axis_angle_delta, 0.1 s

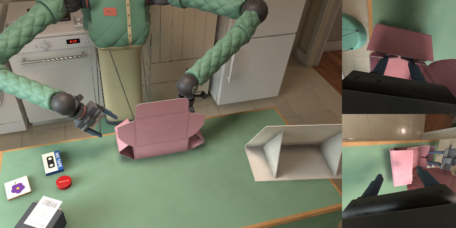R 795 -119 127, -7 70 -71, -21 69 70, 91. L 797 210 85, 0 -1 -100, 100 1 0, 53. Base. Camera 1851 -90 1092, -74 17 -66, 20 98 3

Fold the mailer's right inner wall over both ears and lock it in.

right position: 1.4 -0.6 -3.8; rotation: 0.60 0.48 -0.65 12.3
left position: -0.1 0.0 -0.8; rotation: -0.22 0.97 0.13 0.3; gripper: 5.4
